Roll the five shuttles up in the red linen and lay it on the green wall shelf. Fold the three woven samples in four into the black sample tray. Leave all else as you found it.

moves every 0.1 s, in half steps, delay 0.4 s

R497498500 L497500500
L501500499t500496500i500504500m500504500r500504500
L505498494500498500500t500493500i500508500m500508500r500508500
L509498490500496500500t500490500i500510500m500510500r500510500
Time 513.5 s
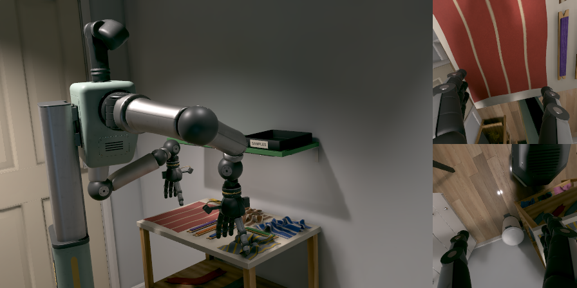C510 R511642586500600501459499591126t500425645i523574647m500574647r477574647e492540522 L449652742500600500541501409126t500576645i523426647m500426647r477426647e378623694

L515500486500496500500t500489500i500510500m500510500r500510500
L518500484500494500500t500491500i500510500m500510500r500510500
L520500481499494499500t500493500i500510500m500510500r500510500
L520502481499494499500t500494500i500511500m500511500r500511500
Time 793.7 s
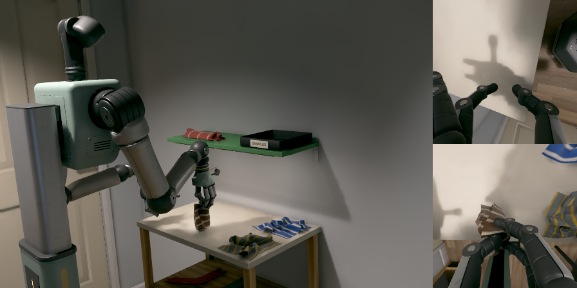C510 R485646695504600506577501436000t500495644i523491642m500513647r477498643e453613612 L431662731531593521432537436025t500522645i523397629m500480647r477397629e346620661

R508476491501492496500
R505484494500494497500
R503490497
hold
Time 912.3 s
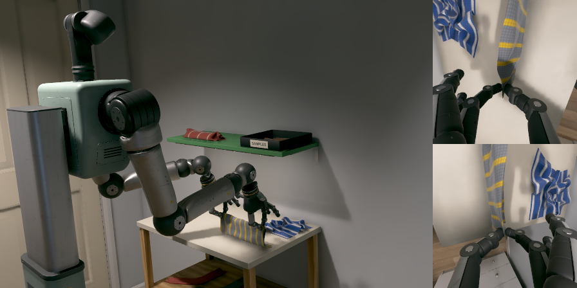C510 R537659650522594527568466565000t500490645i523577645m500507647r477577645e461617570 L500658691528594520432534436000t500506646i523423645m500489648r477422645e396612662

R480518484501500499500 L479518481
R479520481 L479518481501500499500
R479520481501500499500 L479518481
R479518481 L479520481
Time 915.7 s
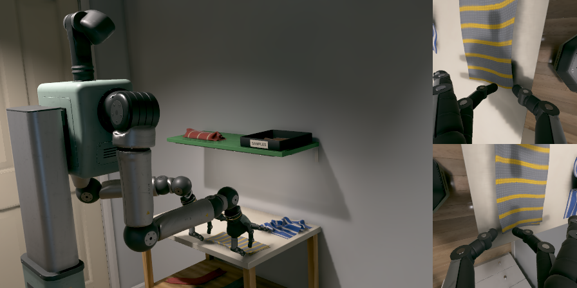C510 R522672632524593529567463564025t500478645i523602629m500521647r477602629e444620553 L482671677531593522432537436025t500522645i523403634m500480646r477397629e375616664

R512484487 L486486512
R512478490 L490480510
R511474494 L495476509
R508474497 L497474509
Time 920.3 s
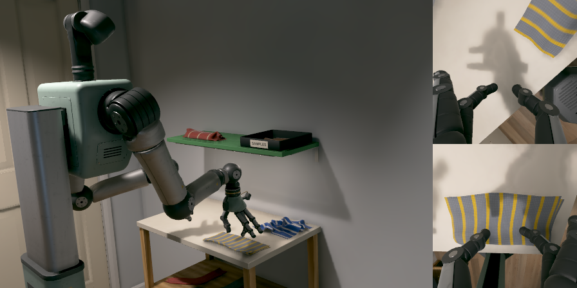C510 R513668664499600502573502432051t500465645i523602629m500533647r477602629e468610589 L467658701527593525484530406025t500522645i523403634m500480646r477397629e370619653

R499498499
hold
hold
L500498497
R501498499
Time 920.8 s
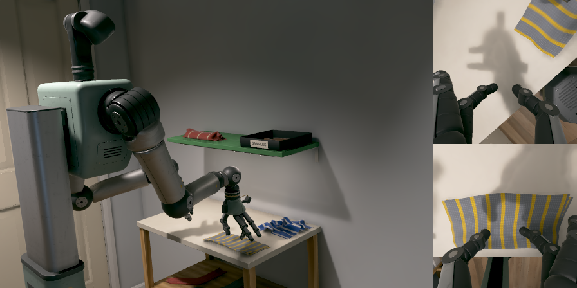C510 R512670664499600501572502431051t500465645i523602629m500533647r477602629e468609590 L467658701527593525484530406025t500522645i523403634m500480646r477397629e370619653

L500498497
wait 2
R500502497
R500506497
R500510497
R500512497500502500500
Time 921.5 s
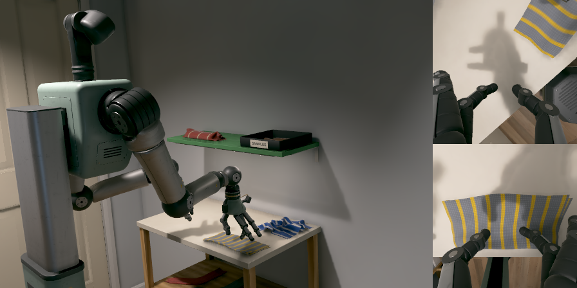C510 R512670664499600501572502431051t500465645i523602629m500533647r477602629e468609590 L468658701527593525484530406025t500522645i523403634m500480646r477397629e370619653

R500514497
R500514497
R500512497
R499510499
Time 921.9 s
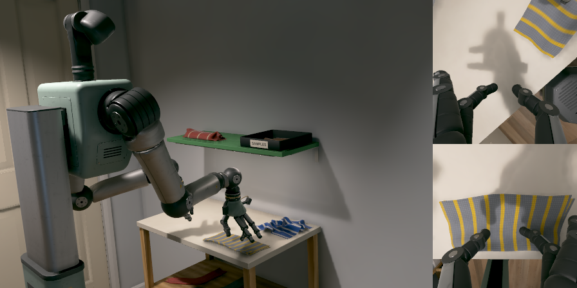C510 R513672664499600501572502431051t500465645i523602629m500533647r477602629e467609590 L468658701527593525484530406025t500522645i523403634m500480646r477397629e370619653

R499506499
R500502497
R500502497
Rm500501500
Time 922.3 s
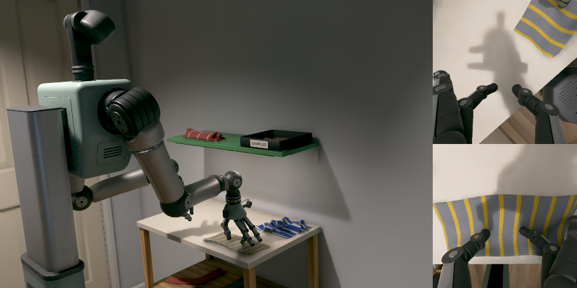C510 R513675664499600501572502430051t500465645i523602629m500533647r477602629e466609591 L468658701527593525484530406025t500522645i523403634m500480646r477397629e370619653

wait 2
Rt500503500m500497500
Rt500505500m500495500
hold
R499502499500500500500t500505500m500496500
Rt500505500m500496500
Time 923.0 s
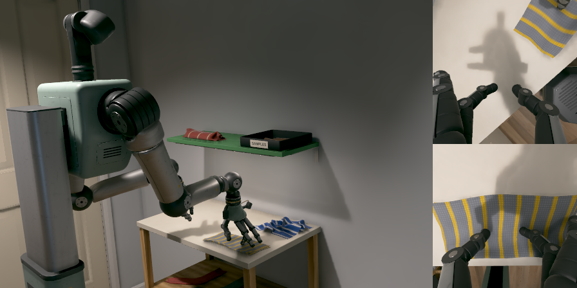C510 R513676664499600501572501430051t500465645i523602629m500533646r477602629e466609591 L467658701527593525484530406025t500522645i523403634m500480646r477397629e370619653

Rt500505500m500496501
Rt500505500
Rt500505500m500496501
Rt500505500m500495500
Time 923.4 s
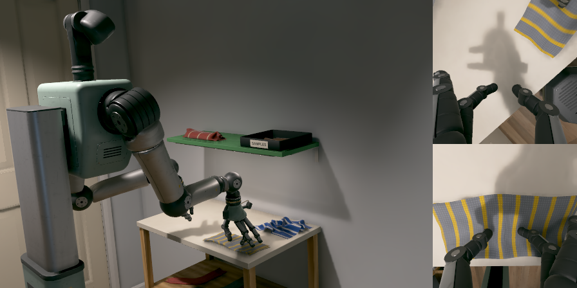C510 R513676664499600501572501430042t500470645i523602629m500530646r477602629e466609591 L468658701527593525484530406025t500522645i523403634m500480646r477397629e370619653

Rt500505500m500495500
Rt500505500m500495500
Rt500505500m500495500
Rt500505500m500495500
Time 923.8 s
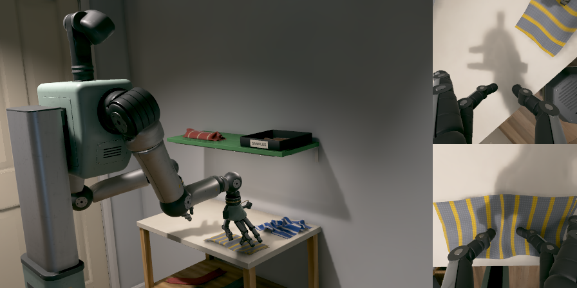C510 R513676664499600501572501430034t500476645i523602629m500527647r477602629e466609591 L468658701527593525484530406025t500522645i523403634m500480646r477397629e370619653

Rt500505500m500496500
Rt500505500m500496500
R497500497t500505500m500496501
Rt500505500m500496501
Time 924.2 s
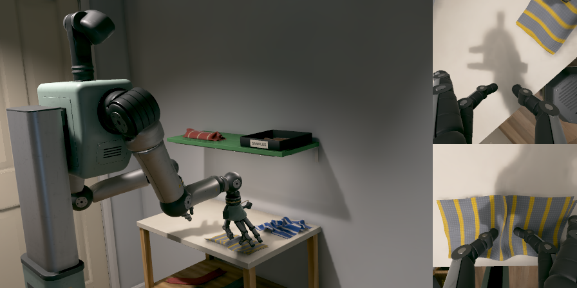C510 R513676664499600501572501430023t500481645i523602629m500522646r477602629e466609591 L468658701527593525484530406025t500522645i523403634m500480646r477397629e370619653

Rt500505500m500496500
Rt500505500m500495500
Rt500505500m500495500
Rt500505500m500495500
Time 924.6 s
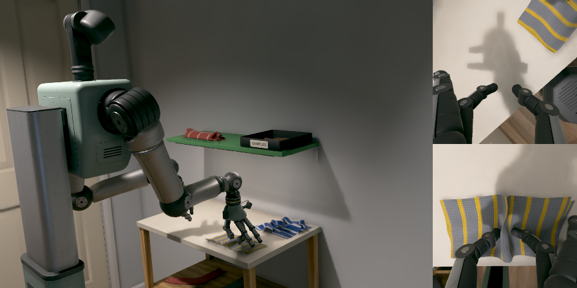C510 R513676664499600501572501430014t500486645i523602629m500518647r477602629e466609591 L468658701527593525484530406025t500522645i523403634m500480646r477397629e370619653

Rt500505500m500495500
Rt500506500m500495500
Rt500506500m500494500
Rt500502499m500498499
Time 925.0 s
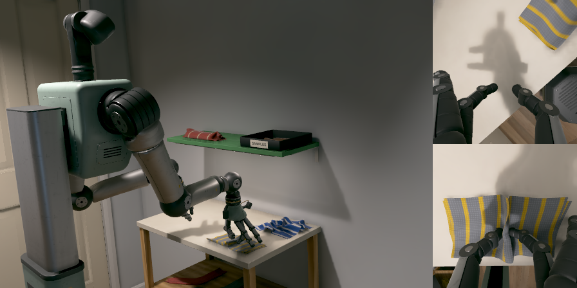C510 R513676664499600501572501430005t500491645i523602629m500513647r477602629e466609591 L467658701527593525484530406025t500522645i523403634m500480646r477397629e370619653

Rt500511495i500498502m500485494r500498502
Rt500518490i500495504m500474486r500494505
Rt500523487i500494505m500467481
Ri500494505r500494505
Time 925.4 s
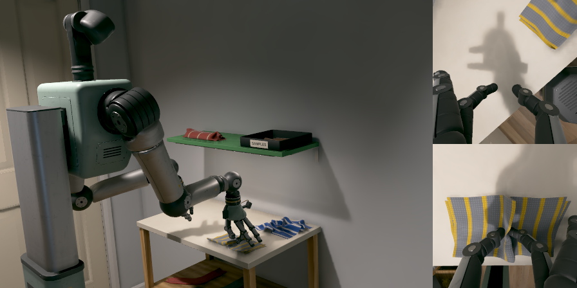C510 R513675664499600501572501430002t500493646i523602629m500512648r477602629e466609591 L467658701527593525484530406025t500522645i523403634m500480646r477397629e370619653

Ri500494505r500494505
Ri500493505r500494505
Ri500493504r500493505
Ri500493504r500496503
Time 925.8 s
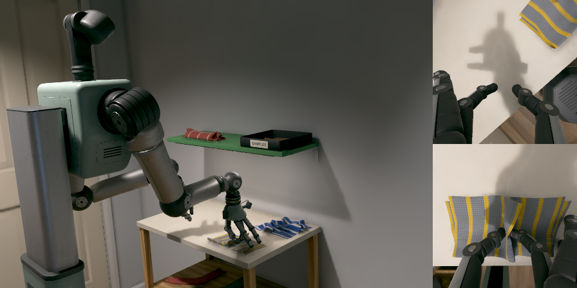C510 R513676664499600501572501430000t500494646i523597634m500511647r477597634e466609591 L467658701527593525484530406025t500522645i523403634m500480646r477397629e370619653

Ri500493504
Ri500493504r500499501
Ri500493504
R500502497501500501500i500493503
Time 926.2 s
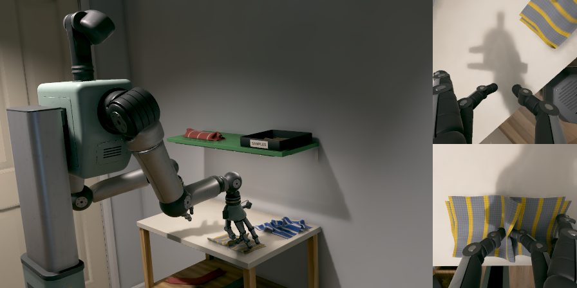C510 R513676664499600501572501430000t500494646i523588639m500511647r477590639e466609591 L467658701527593525484530406025t500522645i523403634m500480646r477397629e370619653

hold
hold
hold
R500502497501500501500
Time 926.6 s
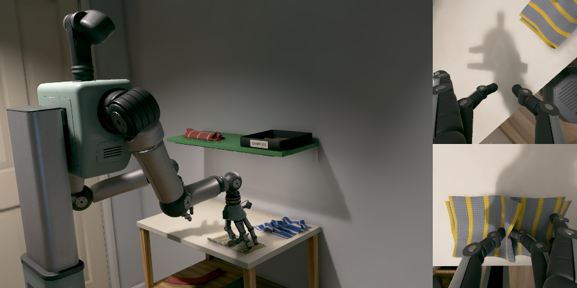C510 R513676664499600501572502430000t500494646i523580644m500511647r477589640e466609591 L467658701527593525484530406025t500522645i523403634m500480646r477397629e370619653

hold
hold
R498502496501502501500
hold
hold
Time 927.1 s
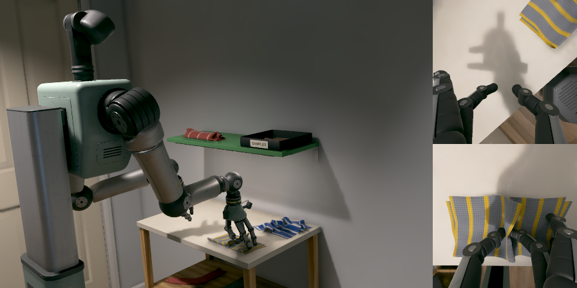C510 R513676664498600502572503430000t500494646i523577645m500511647r477589640e466609591 L467658701527593525484530406025t500522645i523403634m500480646r477397629e370619653

hold
hold
hold
hold
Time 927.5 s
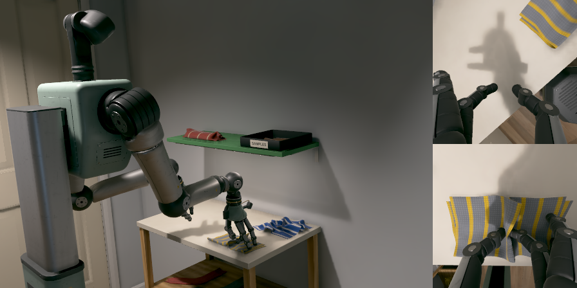C510 R513676664498600503571504430000t500494645i523577645m500511647r477589640e465609591 L468658701527593525484530406025t500522645i523403634m500480646r477397629e370619653

R500494497
R500486497500498500500
R501476499
R501468499
R501462499501498499500
R503460497501496499500
R506458497503494497500
R506458500503494497500
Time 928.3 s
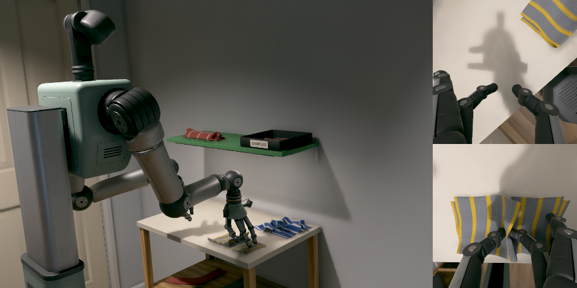C510 R513672664498600503572504431000t500494645i523577645m500511647r477589640e467609590 L468658701527593525484530406025t500522645i523403634m500480646r477397629e370619653

R507460498503494497500
R508458500503492497500
R508462500504492496500
R507466498504492496500
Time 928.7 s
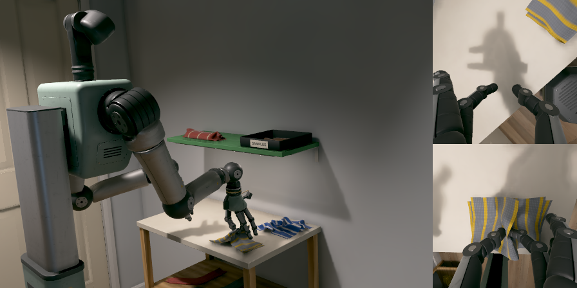C510 R514663664499600505574503433000t500494645i523577645m500511647r477589640e470610588 L468658701527593525484530406025t500522645i523403634m500480646r477397629e370619653

R507470498501488496500
R508472500501486496500
R508474500503484494500
R508476500503482494500
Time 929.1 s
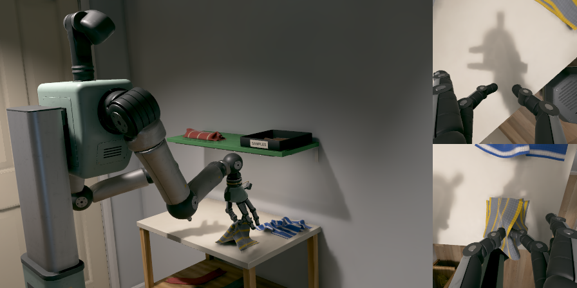C510 R516655665502600507578503437000t500494645i523577645m500511647r477589640e473610586 L468658701527593525484530406025t500522645i523403634m500480646r477397629e370619653

R507482498503484494500
R506486500503488497500
R504490498501490499500
R503492500501494499500
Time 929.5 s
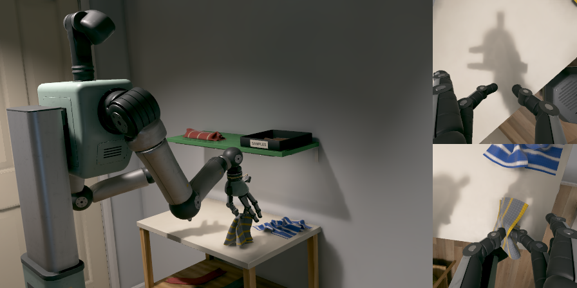C510 R518649665505599509585501447000t500494645i523577645m500511647r477589640e475609585 L468658701527593525484530406025t500522645i523403634m500480646r477397629e370619653

R501496499501498499500
hold
hold
hold
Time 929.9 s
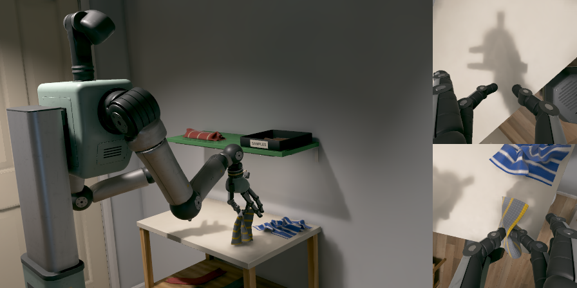C510 R520647665506599511589499455000t500494645i523577645m500511647r477589640e475609585 L468658701527593525484530406025t500522645i523403634m500480646r477397629e370619653

R499498499
hold
hold
hold
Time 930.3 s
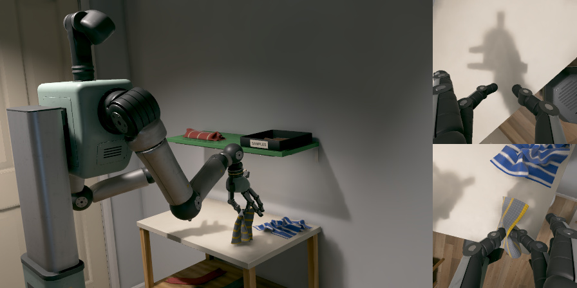C510 R520647665507599512589499455000t500494645i523577645m500511647r477589640e475610585 L468658701527593525484530406025t500522645i523403634m500480646r477397629e370619653

hold
R501496499500494497500
R501494499500488494500
R504492498500484494500
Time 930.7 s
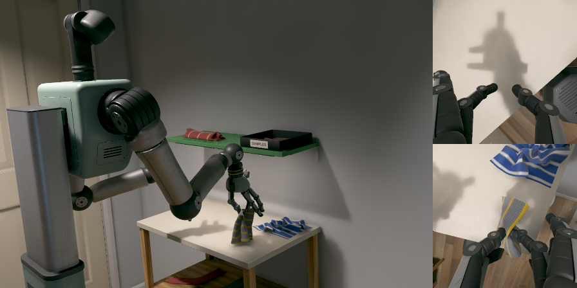C510 R520647665507599511589499455000t500494645i523577645m500511647r477589640e475610585 L468658701527593525484530406025t500522645i523403634m500480646r477397629e370619653

R506492497500480494500
R507492498501476493500
R507492498500474492500
R506490500500472492500
